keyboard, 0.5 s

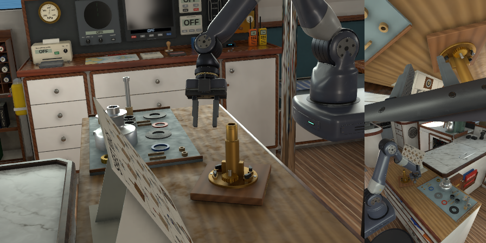R 41 388 1205, -10 86 -49, 98 0 -19, 43. Base. Camera 1368, -2 30 95, 100 6 0

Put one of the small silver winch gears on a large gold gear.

> a88 r15 w101 e21 x3
